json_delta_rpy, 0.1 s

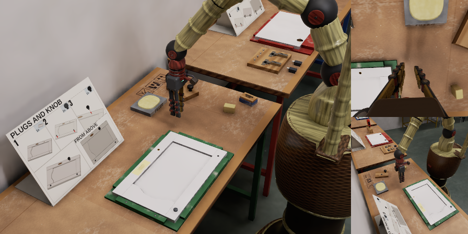R 620 108 87, -2 0 -100, 4 -100 0, 29. Base. Camera -229 1390 1189, 45 -67 -60, -83 -55 -1

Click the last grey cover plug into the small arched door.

{"arm": {"position": {"x": 13.1, "y": -20.1, "z": -0.3}}}
